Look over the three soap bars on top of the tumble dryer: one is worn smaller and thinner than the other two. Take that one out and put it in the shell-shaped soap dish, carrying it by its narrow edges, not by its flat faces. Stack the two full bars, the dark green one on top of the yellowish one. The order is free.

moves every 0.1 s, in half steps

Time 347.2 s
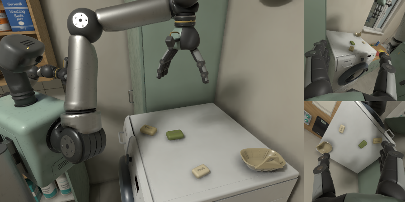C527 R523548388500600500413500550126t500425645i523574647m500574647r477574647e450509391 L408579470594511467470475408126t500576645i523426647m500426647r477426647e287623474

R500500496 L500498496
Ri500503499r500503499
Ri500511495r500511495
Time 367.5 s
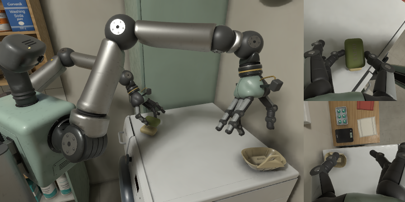C527 R573577356511591460403501475079t500451645i523603629m500548647r477602630e476514388 L493619432549578461437500422047t500534645i523421645m500470646r477416643e384551483

L475526512
L485526506
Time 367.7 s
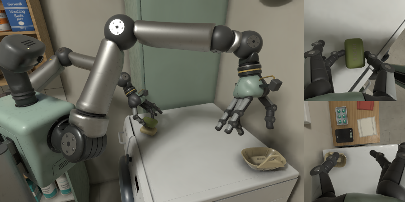C527 R572577356511591460403501475079t500451645i523603629m500548647r477602630e476514388 L491621433549578461438500421047t500534645i523421645m500470646r477416643e382551484

L492524502
L496516500
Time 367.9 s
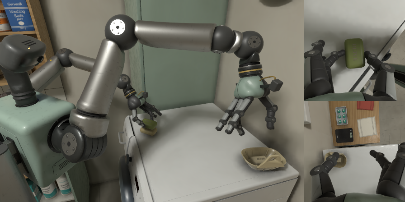C527 R573577356511591460403500475079t500451645i523603629m500548647r477602630e476514388 L490625434549578461438500421047t500534645i523421645m500470646r477416643e382553485

L496510498
hold
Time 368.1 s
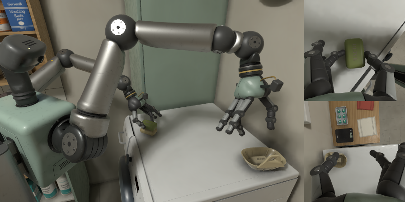C527 R573578356511591460403500475079t500451645i523603629m500548647r477602630e476514388 L490626434549578461438500422047t500534645i523421645m500470646r477416643e382554486

L495500499
hold
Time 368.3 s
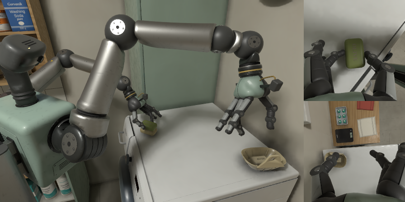C527 R573577356511591460403501475079t500451645i523603629m500548647r477602630e476514388 L490627434549578461438500422047t500534645i523421645m500470646r477416643e382554486

hold
L497498499500498500500t500485497i500501500m500523494r500496498
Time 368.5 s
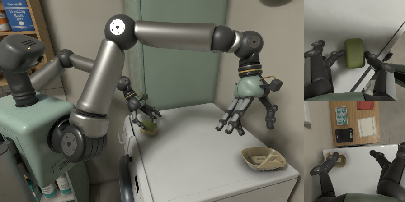C527 R573577356511591460403501475079t500451645i523603629m500548647r477602630e476514388 L490627434549578461438500422047t500534645i523421645m500470646r477416643e382554486

L497496499t500495499m500508498r500499499
L497496499501500502500t500501500i500499500m500499500r500501500
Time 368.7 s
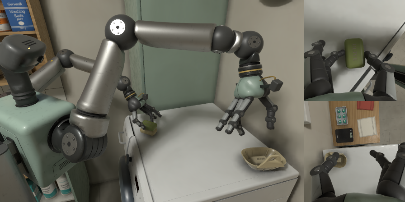C527 R573577356511591460403500475079t500451645i523603629m500548647r477602630e476514388 L490627434549578461439500421047t500534645i523422645m500469646r477415642e382554486

Li500499500r500501501
L496498498501500502500t500501500
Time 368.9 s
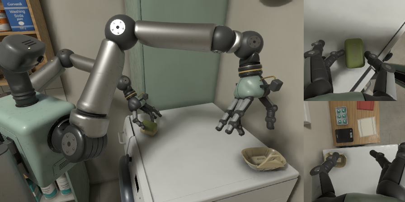C527 R573577356511591460403501475079t500451645i523603629m500548647r477602630e476514388 L490626434549578462438500421051t500535645i523421645m500467646r477416643e383553485

L495494499t500501500m500500499
L492474502499500498500t500503500i500496498m500497500r500498499
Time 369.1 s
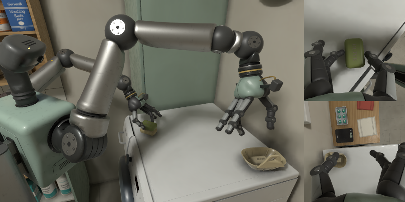C527 R573577356511591460403500475079t500451645i523603629m500548647r477602630e476514388 L490626434548579462439499421051t500536645i523421645m500467646r477415643e383553485

L489450504498500497500t500507500i500489494m500492500r500492495
L476426502t500510500i500486492m500489500r500491494
